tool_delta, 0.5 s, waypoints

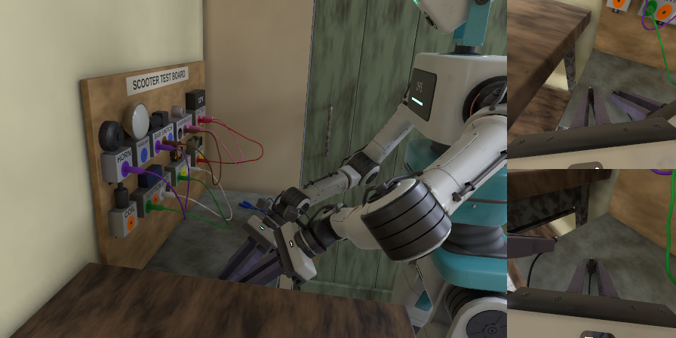R -48 563 792, -65 67 -37, -50 0 87, 24. L -7 516 703, -76 65 3, -18 -25 95, 12. Base. Camera 1320, 1 33 95, 100 -3 0

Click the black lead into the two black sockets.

R499501501500500500476 L500500500500500500488 B500500500
